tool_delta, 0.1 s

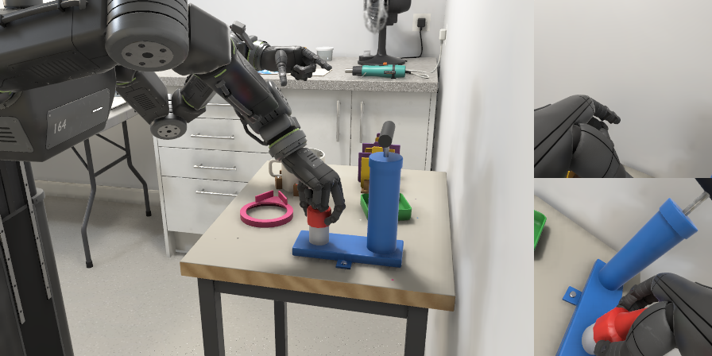R 77 376 803, -1 100 -1, 84 0 -54, 31, tips 20 15 104, 19 59 105, 5 58 104, -8 34 53, -18 33 49. L 73 187 1070, 38 43 -82, -93 22 -31, 61, tips 13 11 103, 13 -89 104, 5 -36 63, -8 -34 56, -18 -33 51. Base. Camera 1292, -1 36 93, 100 3 0

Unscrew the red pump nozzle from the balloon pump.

R502501499500501434485t494534488i498481494m500484494r500500498l501501498 L500500501500500500501t500500500i501500500m500500500r500500500l500500500 B500500500
